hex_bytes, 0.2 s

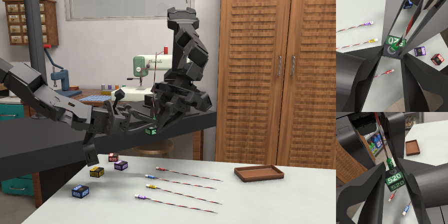R -39 169 622, 91 24 32, 33 1 -94, 18. L -27 185 634, -48 81 -34, -61 -3 79, 24. Camera 1108, 0 23 97, 100 0 0

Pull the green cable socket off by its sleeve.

7FB802813800800800B827FC8017FD800800800C9A
